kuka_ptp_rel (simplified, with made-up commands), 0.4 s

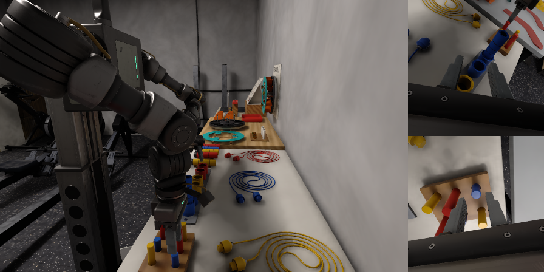R joints 84 68 -122 111 -56 -14 134, 369 -463 89, 0 0 -100, -9 -100 0, 33. L joints 54 27 -108 115 9 -26 -118, 384 -70 152, 27 -87 -42, -92 -37 17, 42. Torso joints 836. Base. Camera 473 -924 474, -6 96 -26, 100 5 -2

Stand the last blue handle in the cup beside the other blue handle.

L: PTP_REL {A1 11.60, A2 11.28, A3 -2.98, A4 6.94, A5 -18.30, A6 -4.96, A7 26.97}
